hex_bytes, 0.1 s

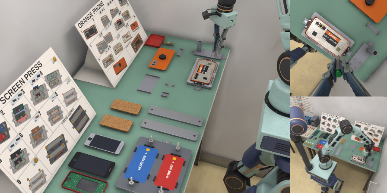R 325 835 1320, -1 100 0, -53 -1 85, 11. Base. Camera 933, 1 64 76, 100 -2 0

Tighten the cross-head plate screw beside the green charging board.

7FB7FD8007FD80BA7CFFF800800800
